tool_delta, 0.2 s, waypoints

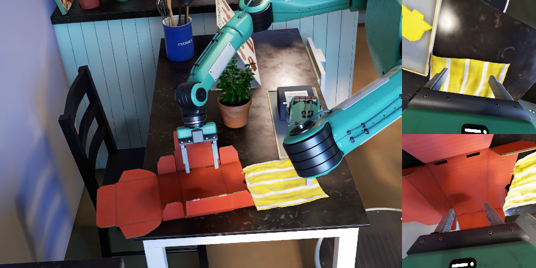R -74 962 1261, 7 91 -40, 99 -3 12, 73. L 219 1005 1269, 0 100 0, 19 0 -98, 100. Base. Camera 1043, -4 56 83, 100 8 0

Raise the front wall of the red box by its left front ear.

R490500540499499496500 L500500521500501499500 B500500500
